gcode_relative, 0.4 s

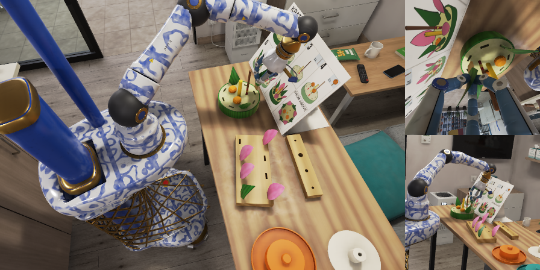R 546 4 119, -24 32 -92, -90 27 33, 2, tips 0 -13 146, 7 3 145, -6 4 145. Base. Camera 55 -512 795, 23 49 -84, 88 -48 -4

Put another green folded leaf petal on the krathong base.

G91 G1 X0.0 Y0.1 Z-4.4 A0.2 B0.2 C0.1 S0.0
